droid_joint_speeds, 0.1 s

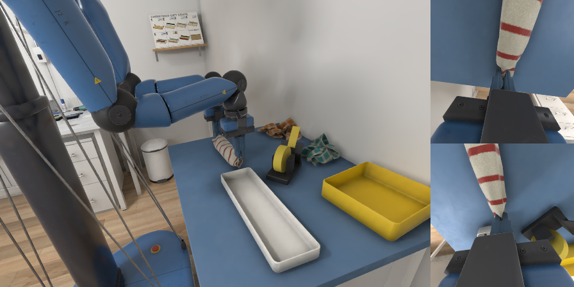R joints -18 9 88 0 -95 -73, 475 -85 60, 3 0 -100, 100 3 3, 4. L joints -8 5 88 0 -93 -80, 464 161 35, -1 0 -100, -100 -3 1, 7. Torso joints 753. Base. Camera 275 -688 397, 18 89 -42, 97 -24 -10

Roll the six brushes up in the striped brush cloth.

[-0.01, -0.03, 0.06, 0.00, -0.03, 0.01, 1.00, -0.05, -0.09, 0.19, -0.07, 0.03, 0.04, 0.94, 0.000, 0.000, 0.000, 0.00]
